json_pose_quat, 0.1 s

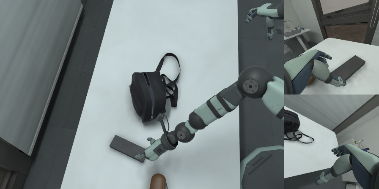R 523 46 382, 0 0 -100, 100 0 0, 81, tips 13 -10 103, 18 89 104, 3 90 105, -11 90 102. L 503 571 94, 56 18 -81, 31 -95 0, 50, tips 13 3 105, 13 -82 105, 5 -37 63, -8 -34 56. Camera 221 711 1108, 41 -24 -88, -59 -81 -6
{"right": {"position": [0.523, 0.046, 0.382], "rotation": [0.000, 0.707, 0.708, -0.001], "gripper": 0.081, "thumb": [0.013, -0.010, 0.103], "index": [0.018, 0.089, 0.104], "middle": [0.003, 0.090, 0.105], "ring": [-0.011, 0.090, 0.102]}, "left": {"position": [0.503, 0.571, 0.094], "rotation": [0.050, -0.939, -0.150, -0.306], "gripper": 0.050, "thumb": [0.013, 0.003, 0.105], "index": [0.013, -0.082, 0.105], "middle": [0.005, -0.037, 0.063], "ring": [-0.008, -0.034, 0.056]}}

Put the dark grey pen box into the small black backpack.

{"right": {"rotation": [0.000, 0.707, 0.707, -0.001]}, "left": {"position": [0.511, 0.582, 0.075], "rotation": [0.072, -0.921, -0.210, -0.320]}}
